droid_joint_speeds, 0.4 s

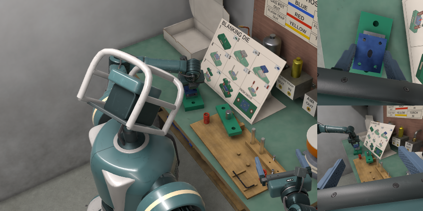R joints 24 19 18 123 -83 88 -35, 415 -166 336, 32 95 -7, 94 -31 11, 110. L joints 72 74 -83 97 -125 86 103, 453 523 89, 11 48 -87, 97 -24 0, 56. Torso joints 360. Base. Camera -130 -765 1275, 23 70 -67, 92 -39 -9

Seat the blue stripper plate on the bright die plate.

[0.00, 0.00, 0.00, 0.00, 0.00, 0.00, 0.00, 0.00, -0.05, -0.06, -0.01, -0.23, -0.01, -0.13, -0.09, 0.58, 0.000, 0.000, 0.000, 0.000]
